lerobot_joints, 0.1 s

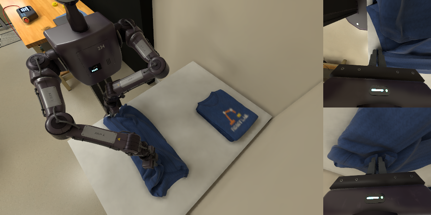R joints 78 17 -101 60 -51 -8 85, 647 -62 36, 31 17 -94, -71 69 -10, 7. L joints 81 0 -120 116 -50 -23 109, 195 -84 19, -7 -26 -96, 100 1 -7, 4. Torso joints 759. Base. Camera 819 -166 942, -41 35 -84, 65 76 0
{"right_j1.pos": 77.7, "right_j2.pos": 16.9, "right_j3.pos": -100.6, "right_j4.pos": 59.7, "right_j5.pos": -51.4, "right_j6.pos": -8.0, "right_j7.pos": 84.5, "right_grip.pos": 7, "left_j1.pos": 81.3, "left_j2.pos": -0.4, "left_j3.pos": -120.4, "left_j4.pos": 116.3, "left_j5.pos": -49.6, "left_j6.pos": -23.1, "left_j7.pos": 109.4, "left_grip.pos": 3, "t1.pos": 759.1, "forward.pos": 0.0, "left.pos": 0.0, "turn_left.pos": 0.0}

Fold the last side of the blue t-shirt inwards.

{"right_j1.pos": 77.5, "right_j2.pos": 17.2, "right_j3.pos": -100.6, "right_j4.pos": 59.8, "right_j5.pos": -51.3, "right_j6.pos": -7.9, "right_j7.pos": 84.4, "right_grip.pos": 22, "left_j1.pos": 81.3, "left_j2.pos": -1.5, "left_j3.pos": -120.8, "left_j4.pos": 116.8, "left_j5.pos": -49.5, "left_j6.pos": -23.7, "left_j7.pos": 110.7, "left_grip.pos": 23, "t1.pos": 758.8, "forward.pos": 0.2, "left.pos": 0.0, "turn_left.pos": 0.0}
